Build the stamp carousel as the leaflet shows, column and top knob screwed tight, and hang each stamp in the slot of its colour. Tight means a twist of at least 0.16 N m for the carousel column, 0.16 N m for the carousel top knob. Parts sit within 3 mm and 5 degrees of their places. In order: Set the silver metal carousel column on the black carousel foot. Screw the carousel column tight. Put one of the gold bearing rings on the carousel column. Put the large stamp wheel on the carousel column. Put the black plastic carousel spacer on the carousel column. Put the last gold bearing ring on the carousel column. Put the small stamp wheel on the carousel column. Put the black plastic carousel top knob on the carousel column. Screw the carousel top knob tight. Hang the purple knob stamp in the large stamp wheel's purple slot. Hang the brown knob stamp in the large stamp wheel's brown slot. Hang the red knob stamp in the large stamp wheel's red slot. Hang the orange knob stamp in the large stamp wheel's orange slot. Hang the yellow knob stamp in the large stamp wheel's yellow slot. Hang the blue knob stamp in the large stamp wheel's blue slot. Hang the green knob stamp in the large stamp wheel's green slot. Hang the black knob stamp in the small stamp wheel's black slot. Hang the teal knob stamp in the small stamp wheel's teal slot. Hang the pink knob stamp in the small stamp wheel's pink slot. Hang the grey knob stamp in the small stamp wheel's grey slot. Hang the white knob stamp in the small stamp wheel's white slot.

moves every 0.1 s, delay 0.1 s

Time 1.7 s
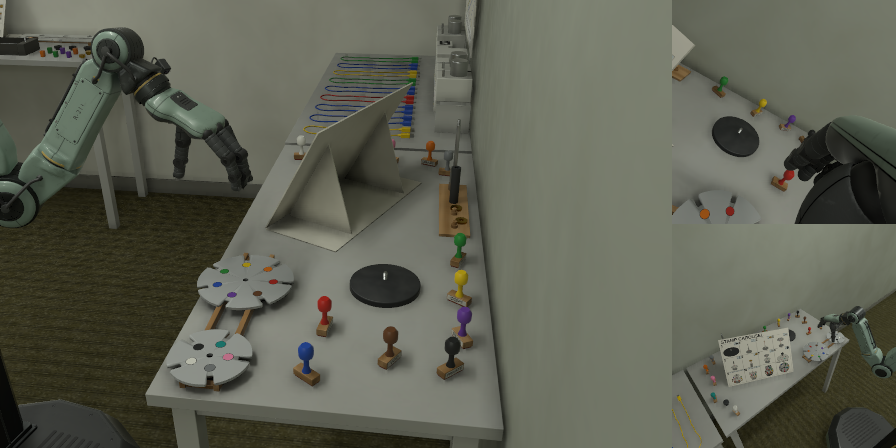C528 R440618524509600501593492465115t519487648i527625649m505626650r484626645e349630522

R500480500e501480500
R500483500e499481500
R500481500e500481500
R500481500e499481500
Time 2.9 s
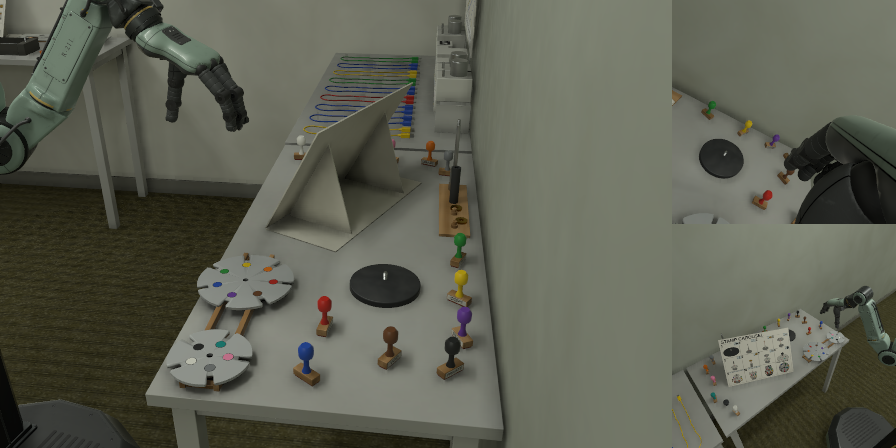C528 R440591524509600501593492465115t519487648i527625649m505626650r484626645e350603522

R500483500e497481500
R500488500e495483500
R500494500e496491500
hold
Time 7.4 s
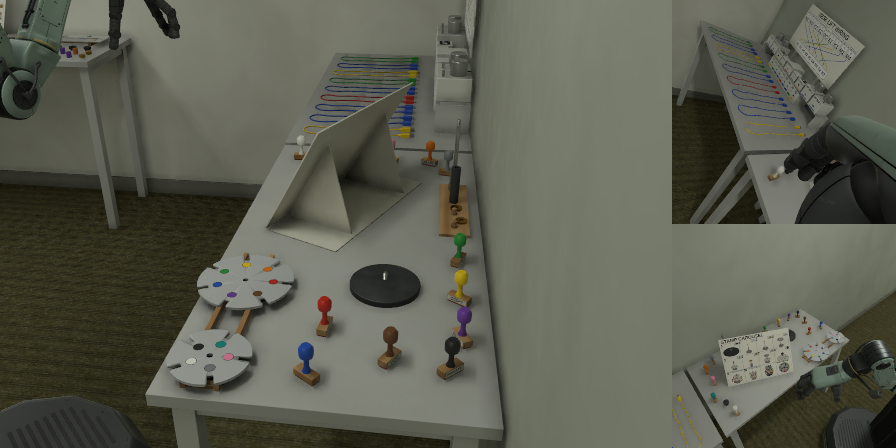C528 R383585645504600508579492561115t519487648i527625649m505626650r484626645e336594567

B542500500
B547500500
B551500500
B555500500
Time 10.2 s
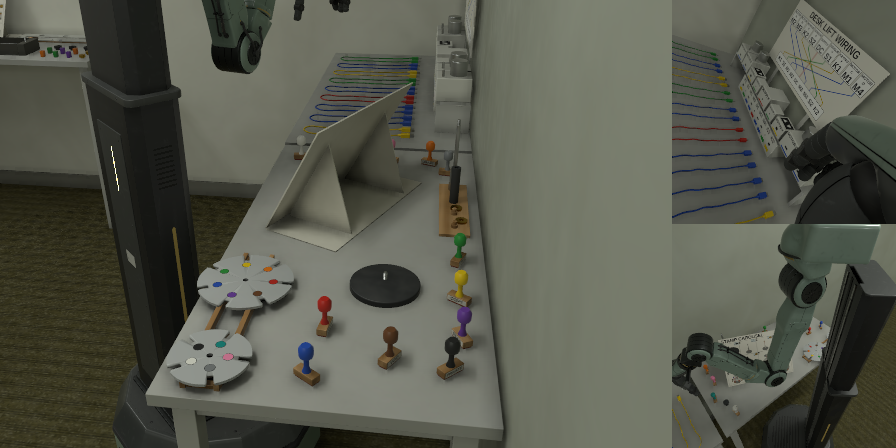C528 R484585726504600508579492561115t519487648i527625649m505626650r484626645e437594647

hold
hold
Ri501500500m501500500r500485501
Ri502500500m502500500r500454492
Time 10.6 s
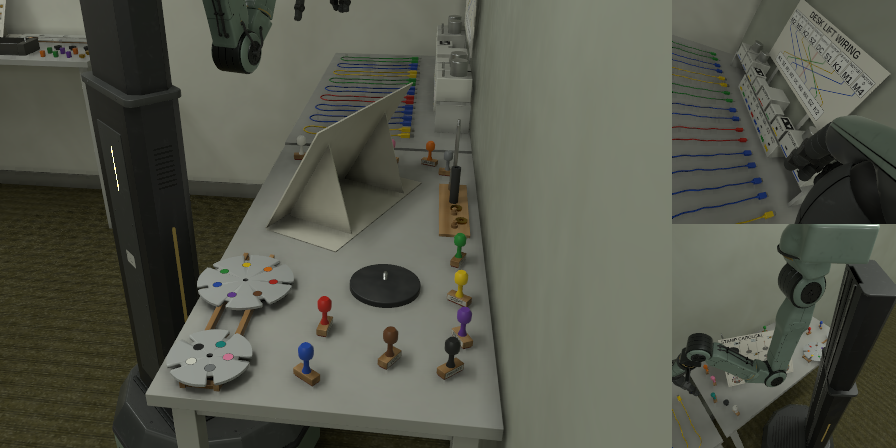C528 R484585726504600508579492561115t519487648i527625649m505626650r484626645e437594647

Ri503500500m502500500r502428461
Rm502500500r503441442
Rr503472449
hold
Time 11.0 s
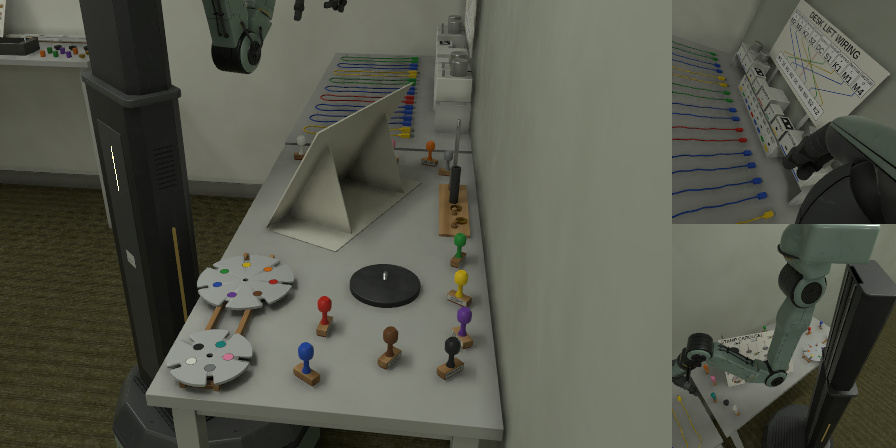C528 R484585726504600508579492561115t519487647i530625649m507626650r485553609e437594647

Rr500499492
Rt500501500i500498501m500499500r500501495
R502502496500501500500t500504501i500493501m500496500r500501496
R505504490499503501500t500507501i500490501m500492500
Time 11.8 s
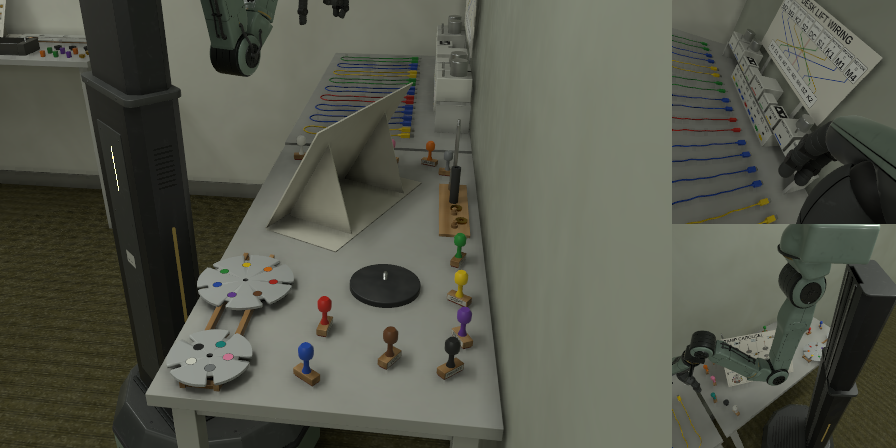C528 R487587719502600506583495556096t520498649i530611650m508615650r487548580e436595643

R515513468498508502500t500511500i500490500m500489500
R516513467498509503500t500511500i500490500m500489500
R516512467498509503500t500511500i501496500m500489500
R516512467498509502500t500508500i500495500m500495500
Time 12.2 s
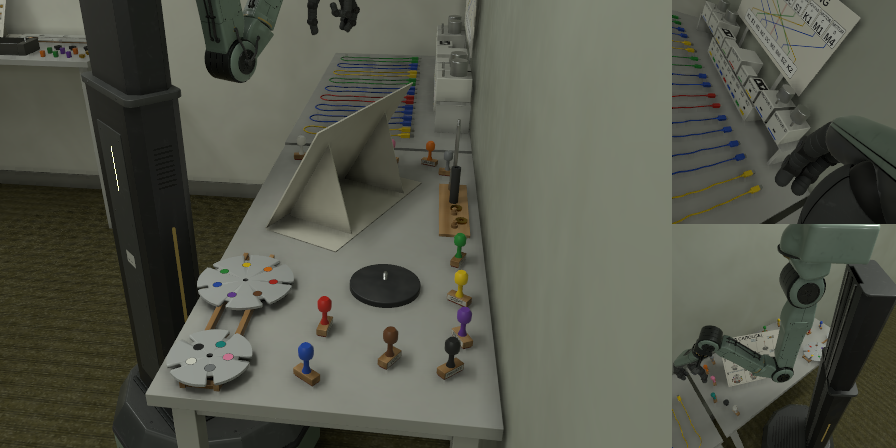C528 R494593706498600504589500545069t520511649i530598650m508601650r487548580e435596636

R516513468498508502500t500503500i500497500m500495500
R515513468498508503500t500502500i500497500
R515513467498509503500t500503500i500498500m500497500r500500499
R516513467498509503500t500499500i500499500m500499500r500499500
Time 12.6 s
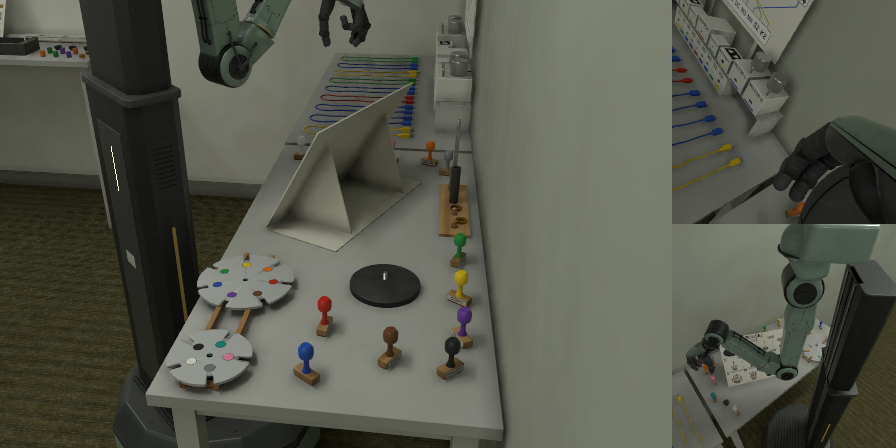C528 R501598691494600502594505533056t520518649i531593650m508593650r487548580e432597630

R516512467498509503500t499500500r500499500
R516512467498509503500r500500501
R515512469498508503500t500501500r500501500
R514512472498507502500
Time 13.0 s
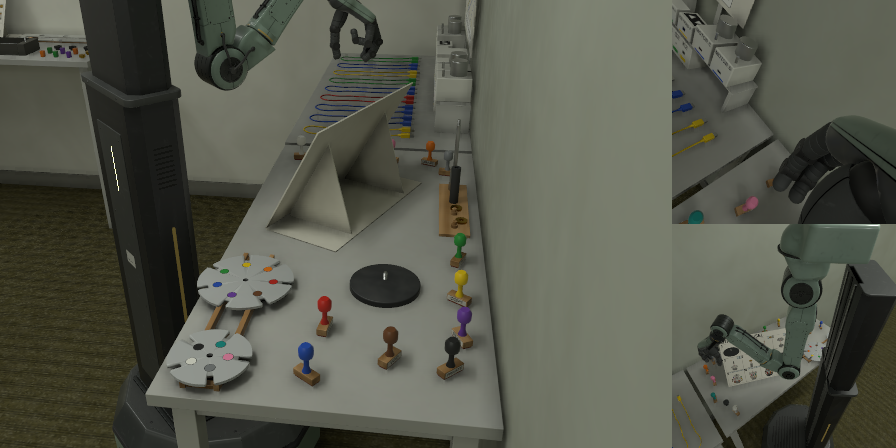C528 R508604676489599501597511520054t519519649i531592650m508592650r487548580e430597627

R512510476499506501500
R509507481499505501500
R505504488499504501500
hold
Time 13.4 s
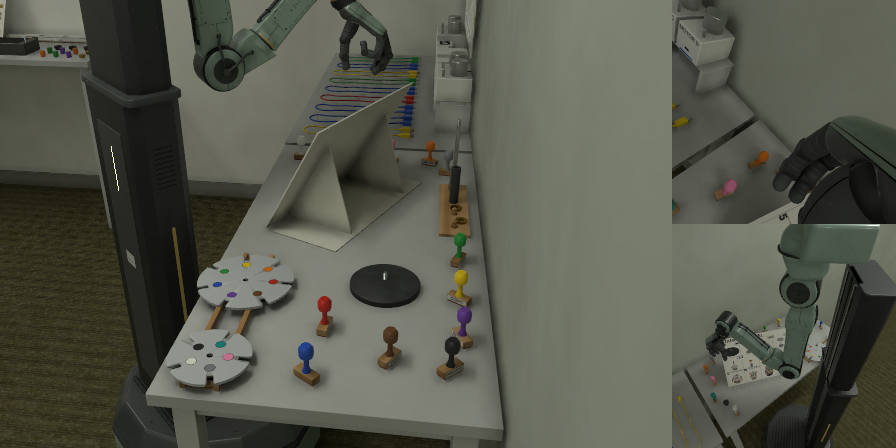C528 R513608666486599502598514511054t519519649i531592650m508592650r487549580e430597625

hold
hold
R500500500
R503499498501502500500
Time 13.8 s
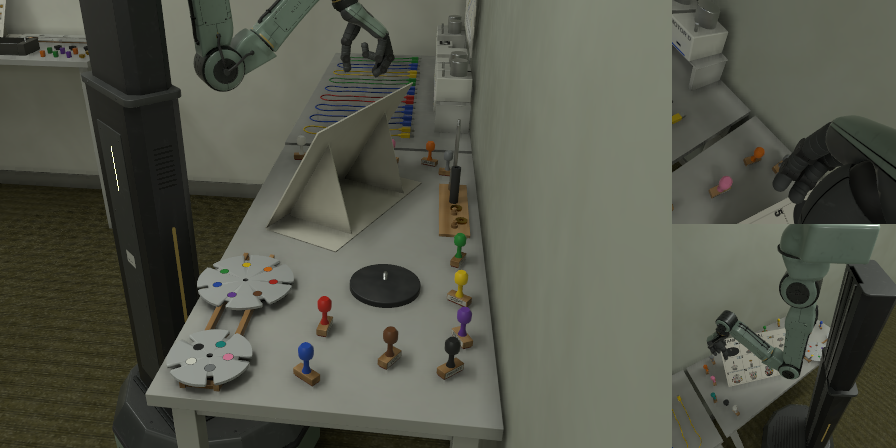C528 R513609664485599501599515509054t519519649i531592650m508592650r487549580e430597625

R512495493503509500500
R523491488506518499500
R534487483509528498500
R540484479511534497500
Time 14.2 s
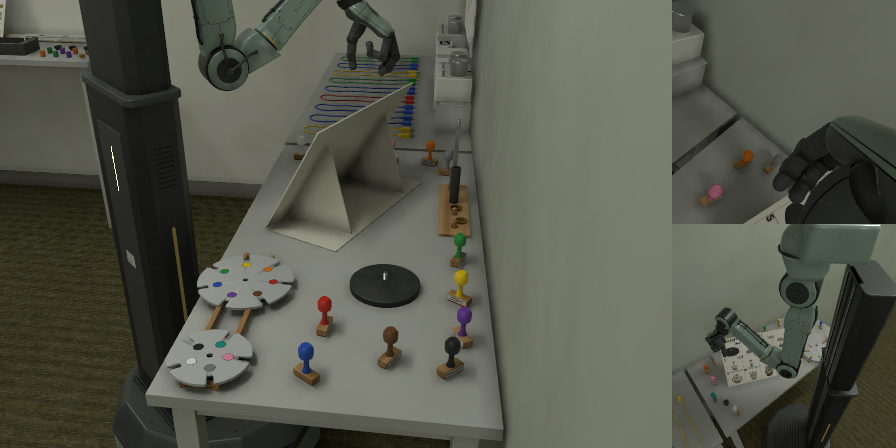C528 R519606662487599508599514496054t519519649i531592650m508592650r487549580e433597627

R543482476512536495500
R543483476511538493500
R541487477509538493500
R537494478507538494500
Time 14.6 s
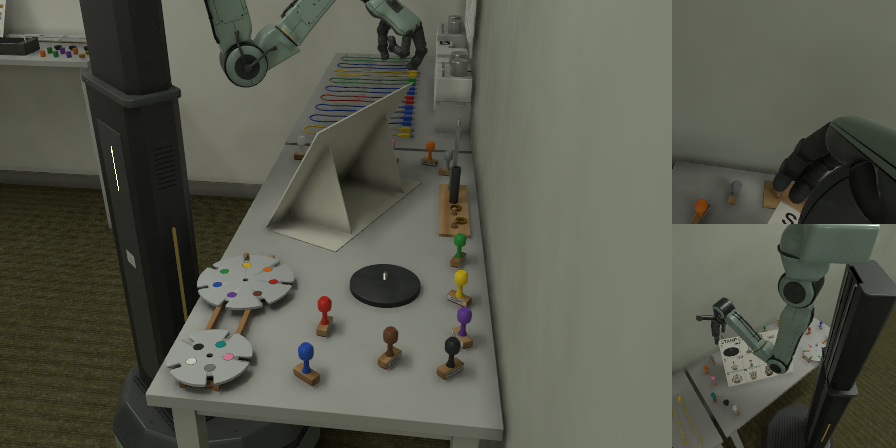C528 R538599653503595530584514447054t519519649i531592650m508592650r487549580e444596629

R531508479505538497500
R525524479505537502500
R518539478506535506500
R513548476508534509500
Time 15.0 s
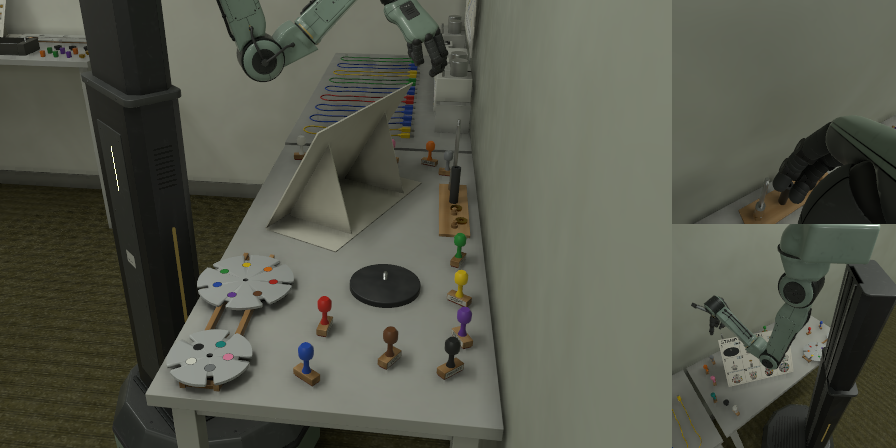C528 R553602644524592531542519412054t519519649i531592650m508592650r487549580e454593632

R511551477510533509500
R510549478510532507500
R508542481508527505500
R505530486506520503500
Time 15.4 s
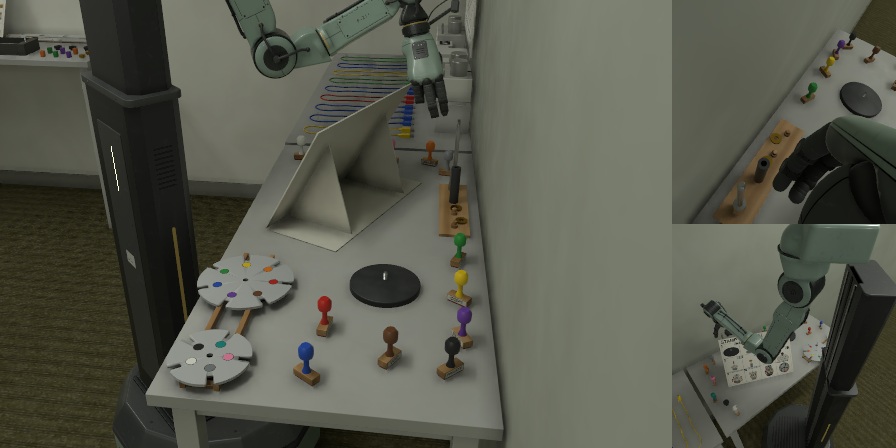C528 R558621635527591532497534406054t519519649i531592650m508592650r487549580e461591630

R502514493504510501500
hold
hold
hold
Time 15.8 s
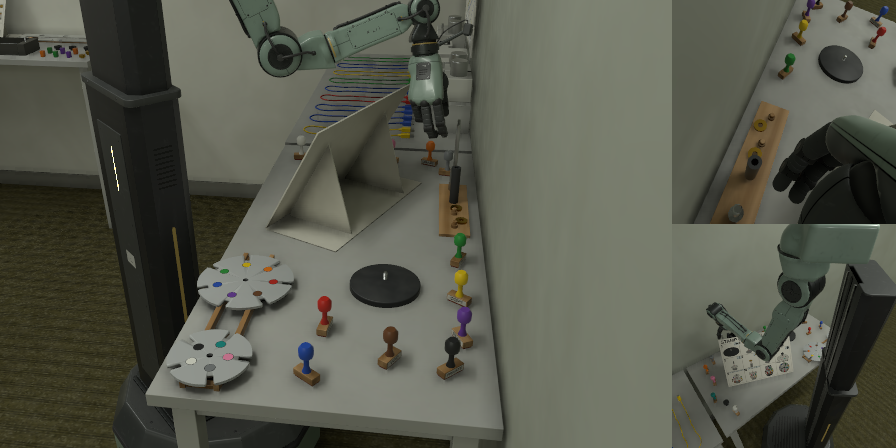C528 R560632630531589532473541413054t519519649i531592650m508592650r487549580e464590629

R500501501
R500507501e501506501
R500514500e501514500
R500516500e501517500
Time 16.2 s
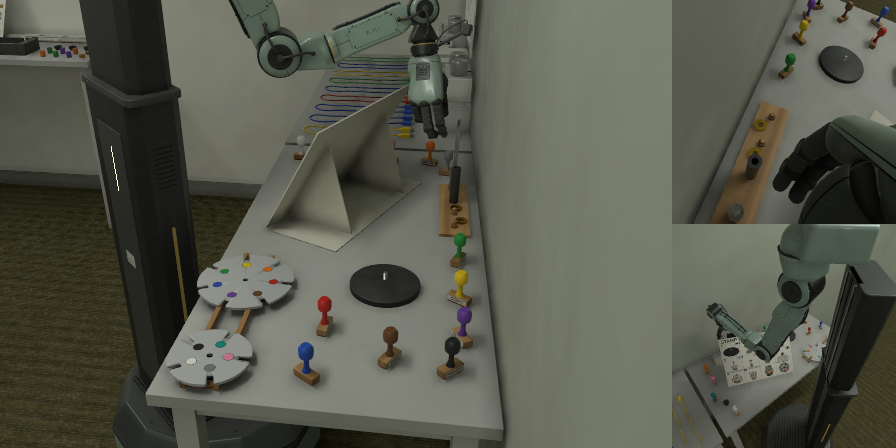C528 R560633630531589532474541412054t519519649i531592650m508592650r487549580e464591629

R500513500e501514500
R500506500e501507500
hold
hold
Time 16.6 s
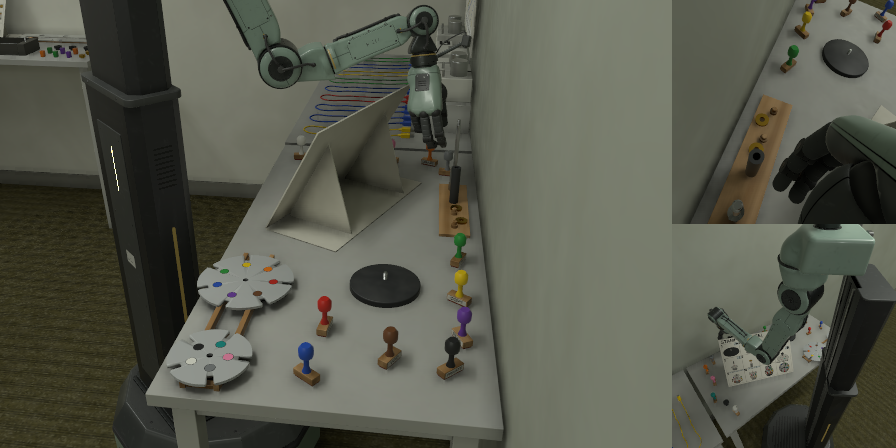C528 R560639630531589532474541412054t519519649i531592650m508592650r487549580e464597629

hold
hold
R503503502495504500500
R506506504491509501500
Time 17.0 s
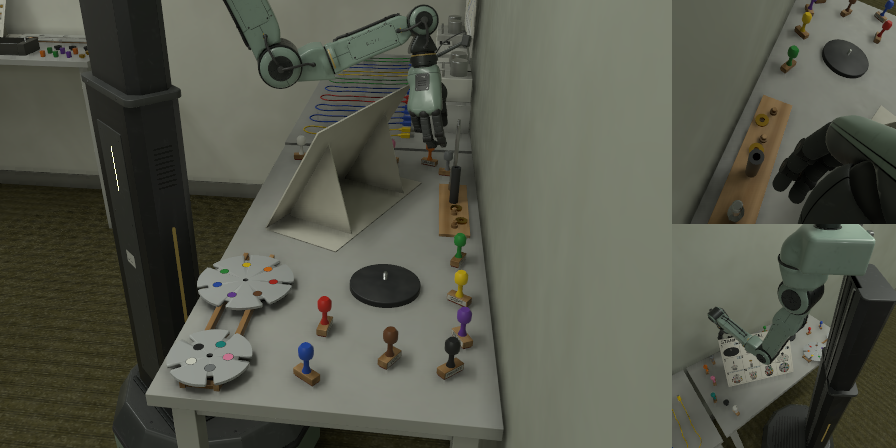C528 R560639630531590531473540412054t519519649i531592650m508592650r487549580e464597629

R509510507487513501500
R509515509484515501500
R506519510483514499500
R503522509483511498500
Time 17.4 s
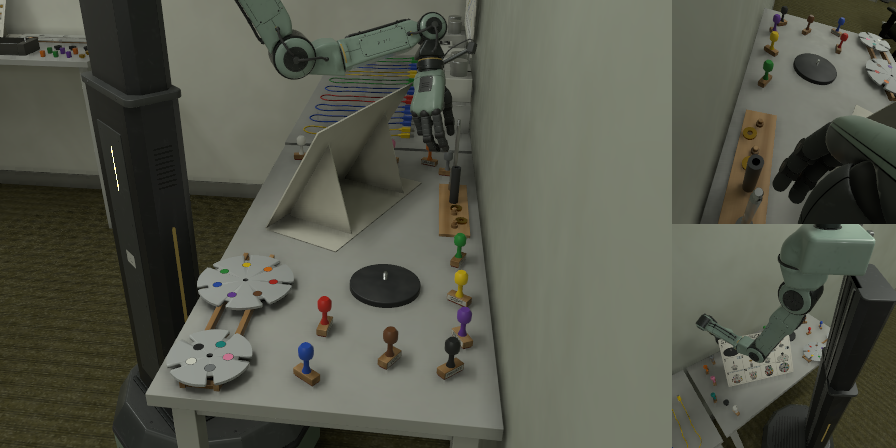C528 R564645632534594505455521413054t519519649i531592650m508592650r487549580e471593635

R498526509484507497500
R493531509485503495500
R491530508488500495500
R492523506491499496500
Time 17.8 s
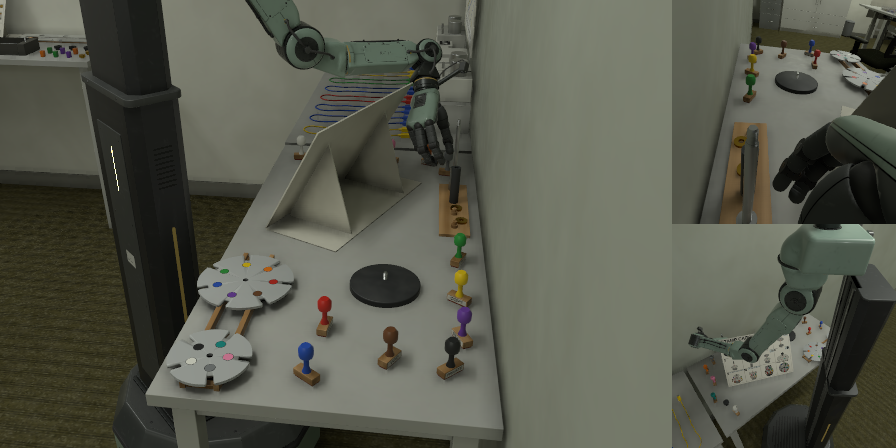C528 R563657635539590479448503414054t519519649i531592650m508592650r487549580e475589643

R495513504495499497500
R498505501
R499501500
hold
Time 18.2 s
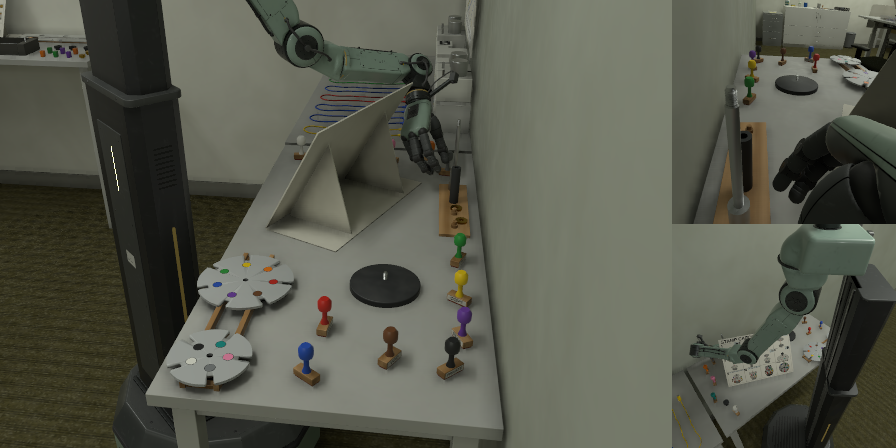C528 R561662636543587474449499414054t519519649i531592650m508592650r487549580e474589646

hold
R504501498t500504500i500496500m500496500
R511503494501500499500t500508500i500492500m500493500
R516504492t500510500i500490500m500490500
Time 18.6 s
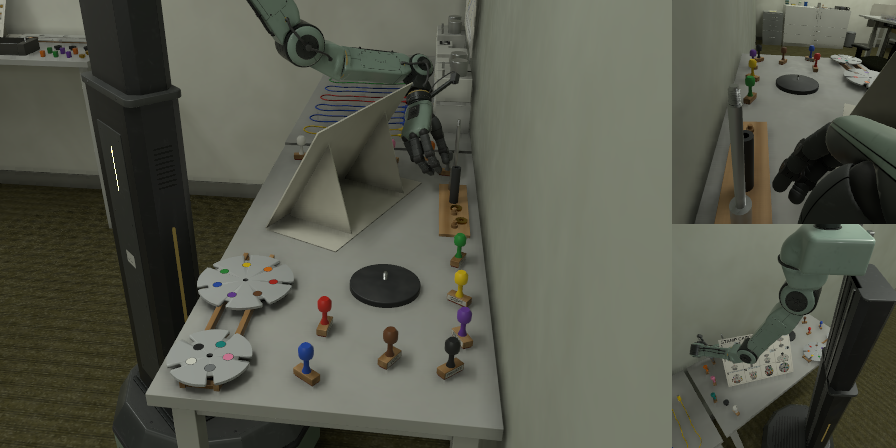C528 R562662635543587474449500414050t520521649i531590650m508590650r487549580e475589646

R515505491t500511500i500489500m500489500
R513504492t500511500i500489500m500489500
R510503494t500511500i500489500m500489500
R507502496t500506500i500494500m500495500
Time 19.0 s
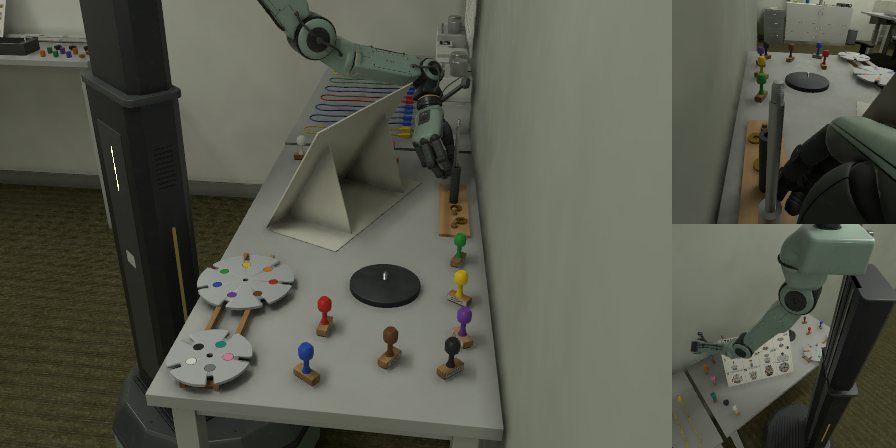C528 R569664632543587475449500414023t520535649i531577650m508577650r487549580e482585646

R504501498t500504500i500500499m500496500
Rt500503499i499496499m500499499
Rt501509497i499493498m500496498r500500497
Rt502513495i499490497m500494497r500500496
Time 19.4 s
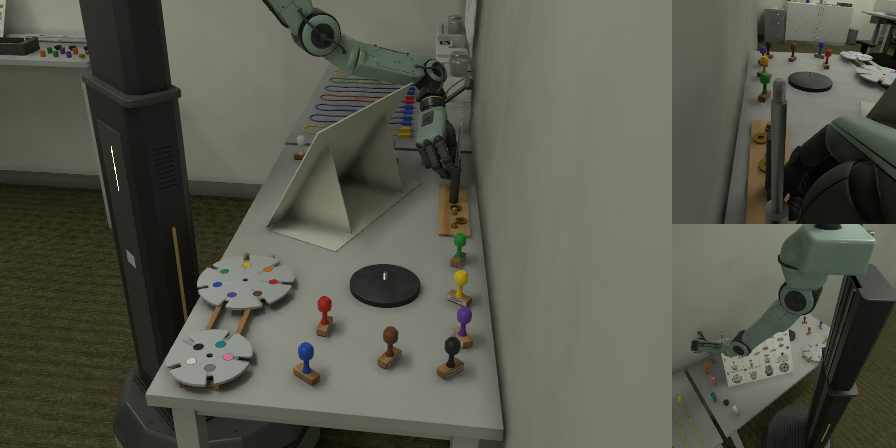C528 R570665631543587475449501414016t519538649i531574650m508572650r487549580e485583646

Rt502510497i499493498m500496498
Rt502511497i499493498m500495498r500500497
Rr500500497
Rr500500497
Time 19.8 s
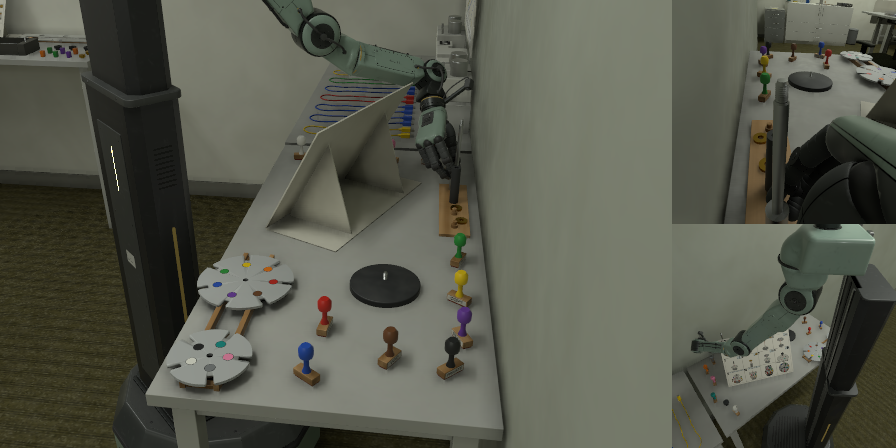C528 R570665631543587475449501414014t519539648i531573650m508572649r487549576e485583646

Rr500500497
R500498500r500501497
R500496500
R500493500r500501497
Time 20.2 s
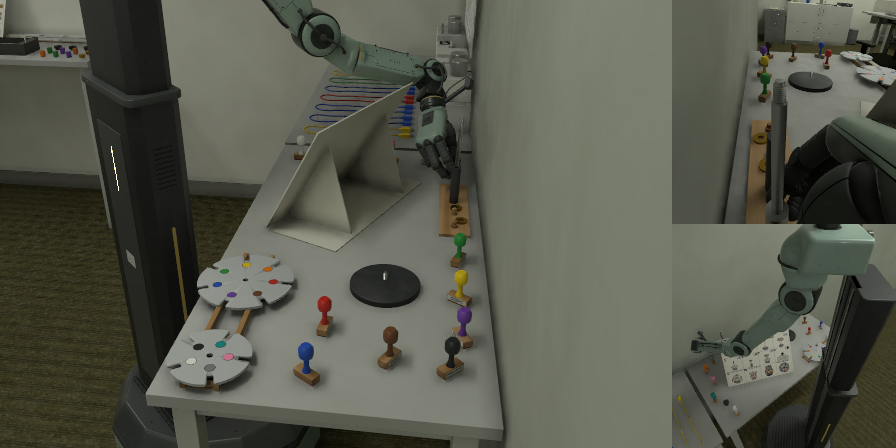C528 R570664631543587475449501414014t519538648i531573650m508572649r487549571e484583646

R500489500
R500484500
R500480500t503512497i499492498m500495498r500502498
R499485500t503514496m500494498
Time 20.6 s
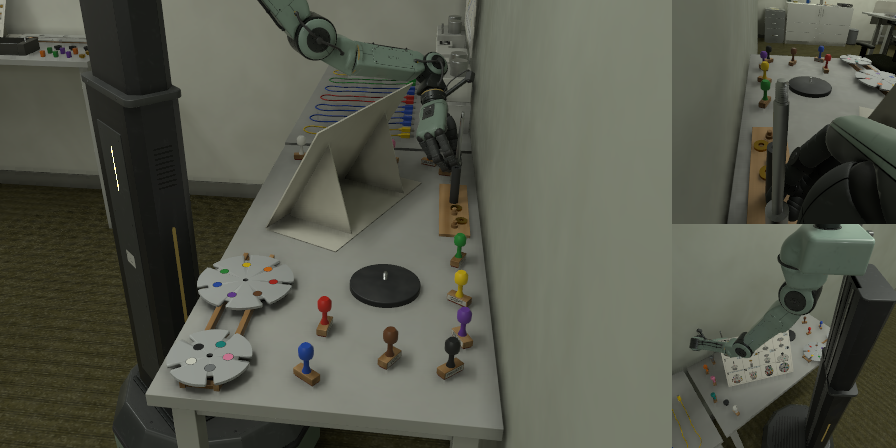C528 R571659631543587475449501414014t519538648i531573650m508572649r487550569e482585645

R499493500t503516495i498491497m499493497
R500498500
Ri498490497
hold
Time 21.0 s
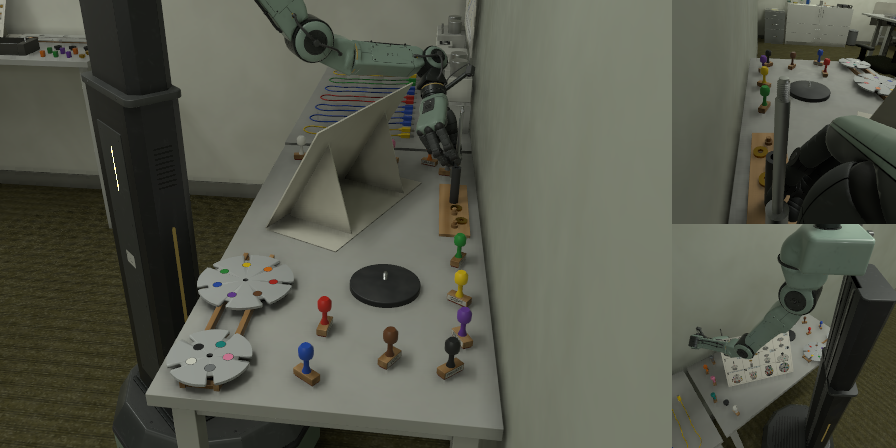C528 R570656631543587475449501414014t519539648i531573650m508571649r487552567e481586644

R501493500499498500500
R501483500499495500500
R503474499498490501500
R506467498496484501500
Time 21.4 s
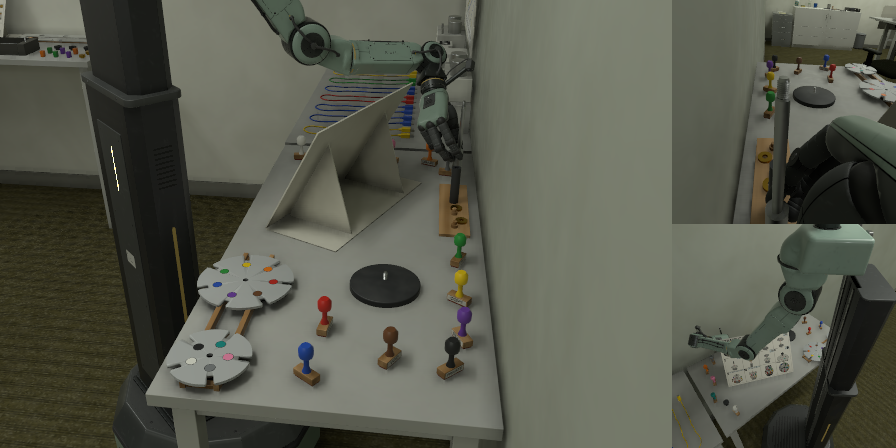C528 R571653631544587476452500412013t519539648i531572650m507571649r487552567e479587644

R508463498495479501500
R507462497495477501500
R503464495495477500500
R497468493496478499500
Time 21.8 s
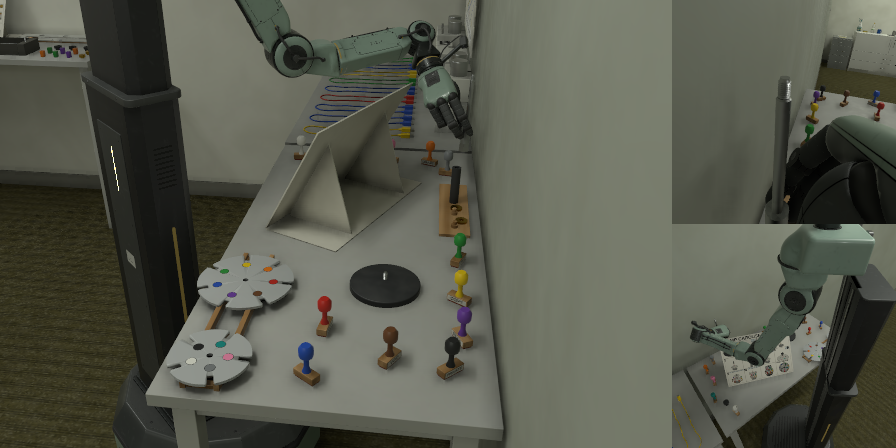C528 R575635630548586486485493401013t519539648i531572650m507571649r487552567e469593640

R491472491498479498500
R484476488501481499500
R479479487502482499500
R477483487503484499500
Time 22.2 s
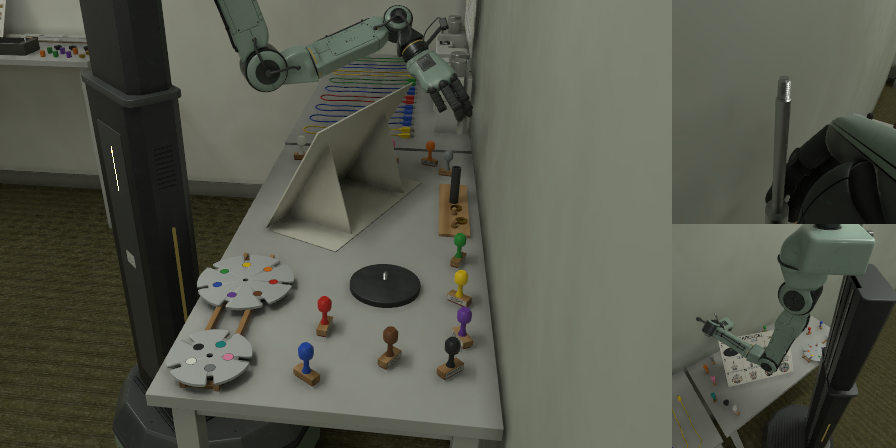C528 R570624626551586501516492402013t519539648i531572650m507571649r487552567e454600632

R478487488503487500500
R486493493502492500500
R495497498
R500500500
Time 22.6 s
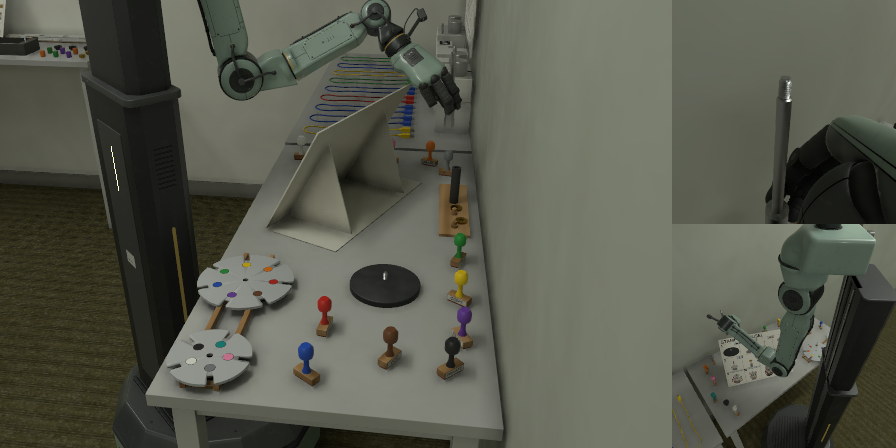C528 R562619623550586513532495405013t519539648i531572650m507571649r487552567e441603627

hold
hold
hold
B500500497
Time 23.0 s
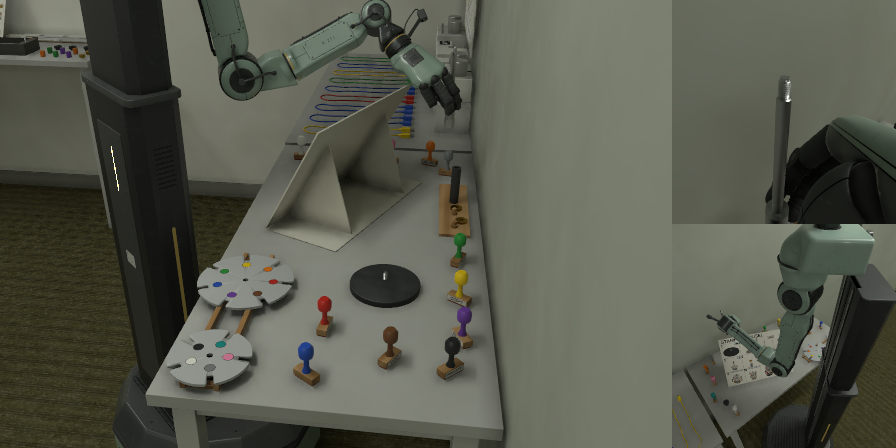C528 R562619623550586512532495405013t519539648i531572650m507571649r487552567e441603627

B500500485
B500500470
R500499498 B500500461
B500500462
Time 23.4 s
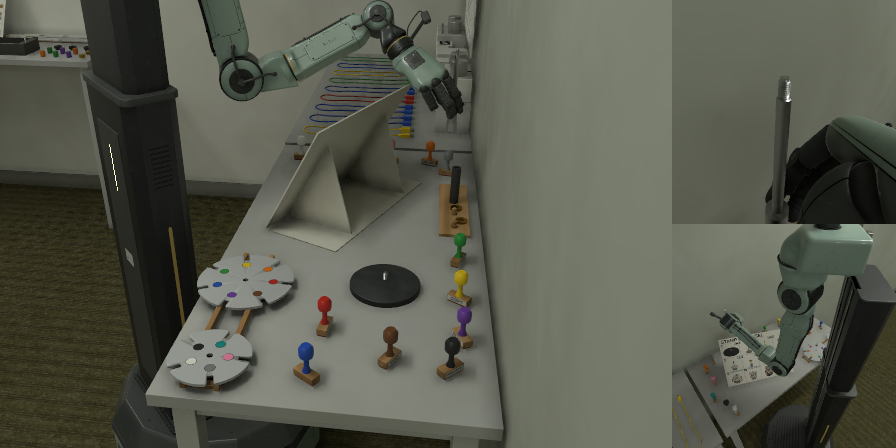C528 R563619614551586509526495404013t519539648i531572650m507571649r487552567e442603625

B500500471
R499499501 B500500486
R499499503 B494500497
Rt504516496i498489496m500494498 B483500501
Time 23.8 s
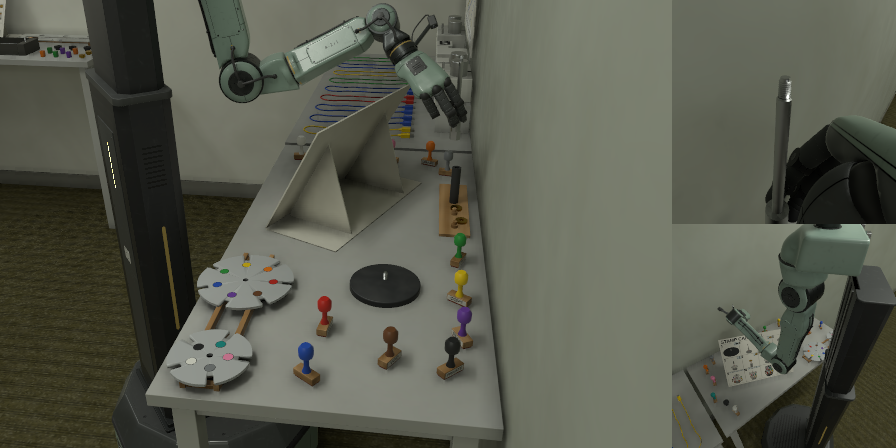C528 R562619602551586506519495402013t519539648i531572650m507571649r487552567e443603623

B471500501
B461500501
B453500501
Rt503515496m500495498 B448500501
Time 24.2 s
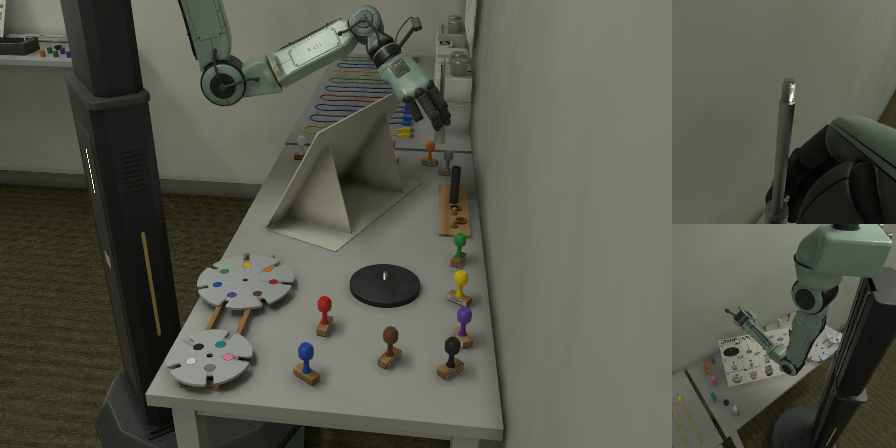C528 R550620596551586506519495402013t520539649i531572650m508570650r487552567e433603617

B446500501
Rt503514496i498491497m500496498 B447500501
Rt503513496 B452500501
Rm500497498 B459500500
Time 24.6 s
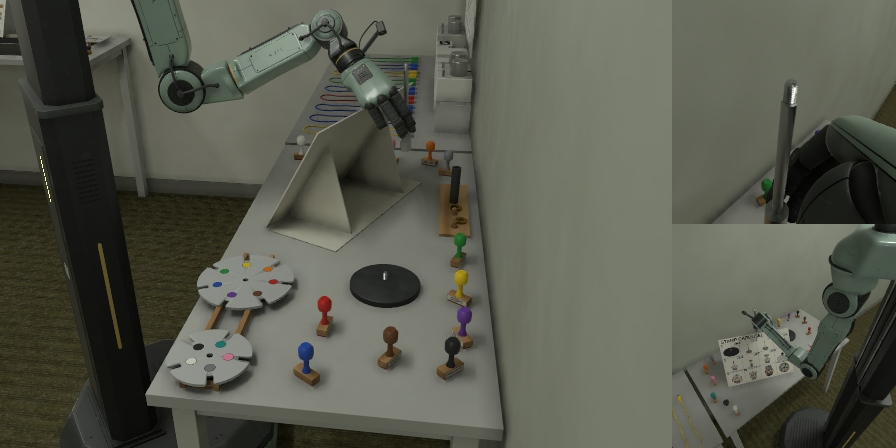C528 R530619584551586506519495402014t520538649i531572650m508570650r487552567e413603605

B469500500
Rt503514496 B480500500
Rt503516495m500496498
Ri498490496m500495498 B499500496
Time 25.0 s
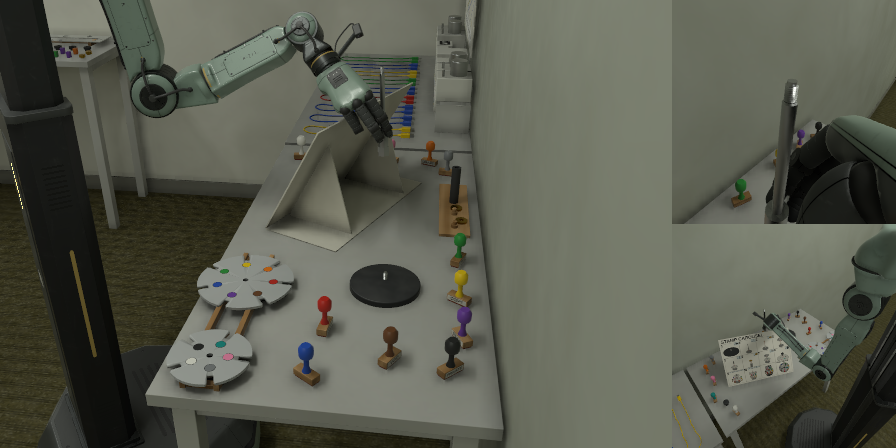C528 R520619577552585506519495402014t520538649i531572650m508571649r487552567e401603597

B501500490
Rt503516495 B500500483
B500500477
R498499498 B500500470
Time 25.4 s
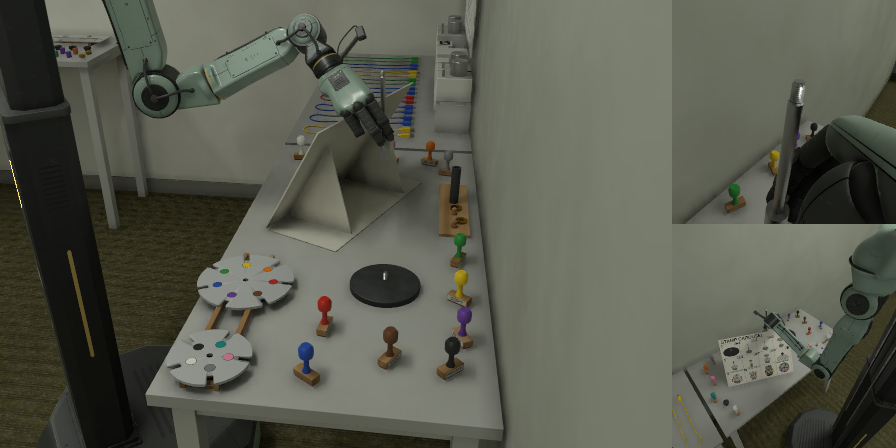C528 R520620572551586504516495401014t520539649i530572650m508571649r487552567e401603596

B500500464
R501500500 B500500459
B500500455
R499499499 B500500450
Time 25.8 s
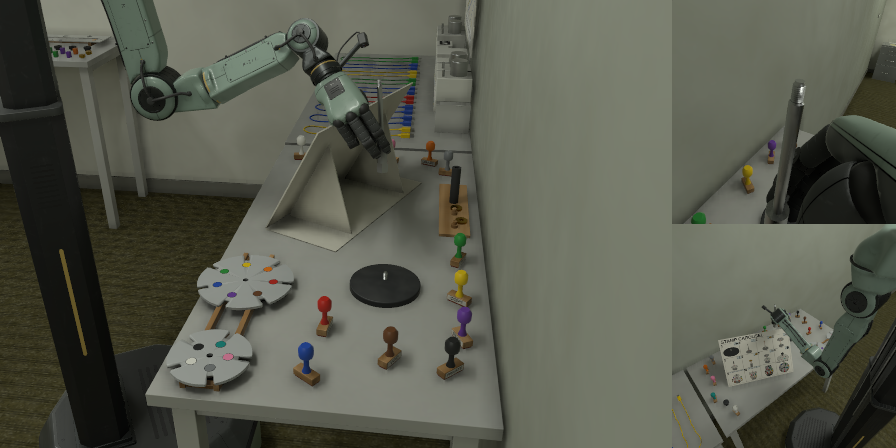C528 R518620555551586498504495400014t520539649i530572650m508571649r487552567e402603593

B500500445
B500500441
B500500439
R500499500 B500500436
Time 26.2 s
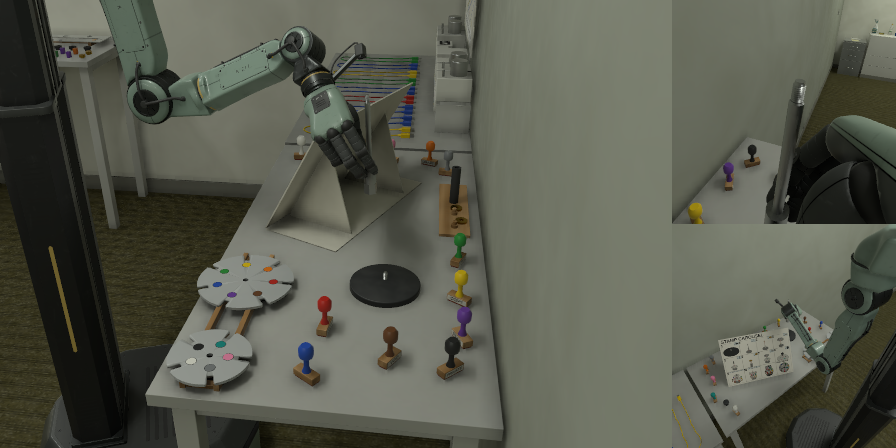C528 R510620529550586489487495401014t520539649i530572650m508571649r487552567e402603587

B500500434
B500500433
B500500432
B500500432
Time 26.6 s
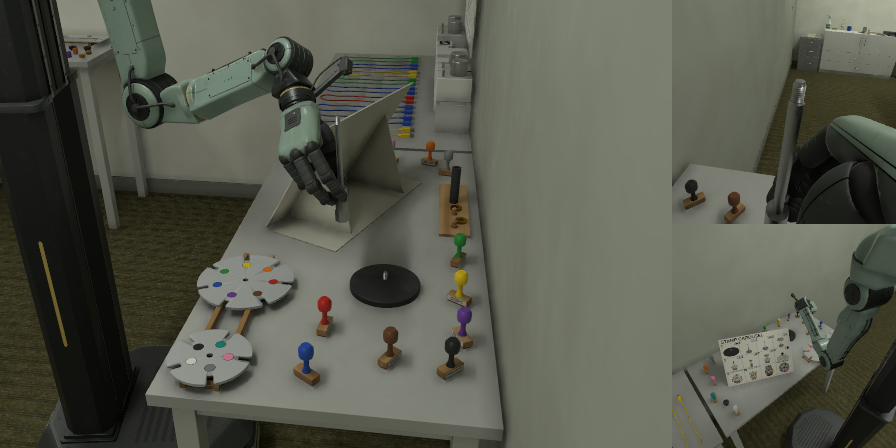C528 R496620502547586479467495406014t520539649i530572650m508571649r487552567e402603580

Rt502516495 B500500432
R500499500500501500500 B500500433
B500500436
B500500439
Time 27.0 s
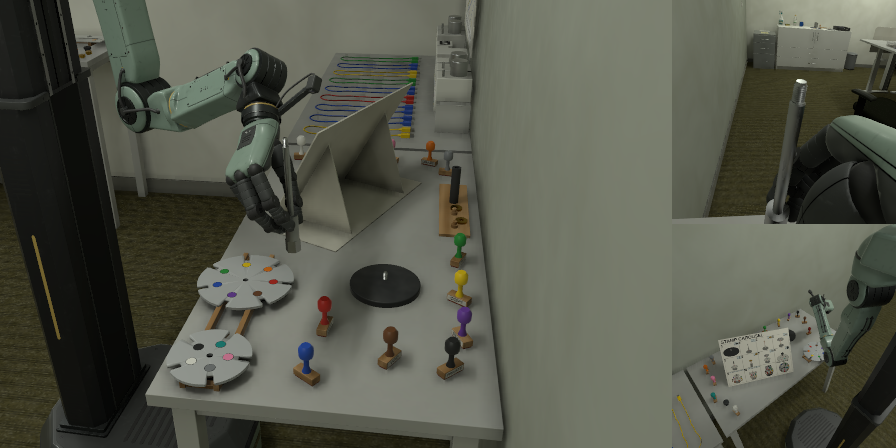C528 R475619477542586470448495415013t520539648i530572650m508571649r487552567e400603573

R499499501 B500500441
B500500444
R500499501 B500500449
B500500454
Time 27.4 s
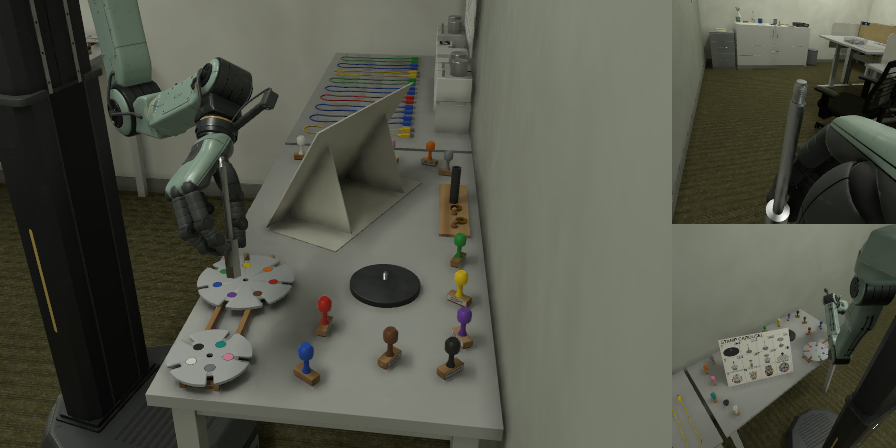C528 R454619460536586463434495425013t520539648i530572650m508571649r487552567e398603567

B500500459
B500500464
B500500470
R500499501 B500500476
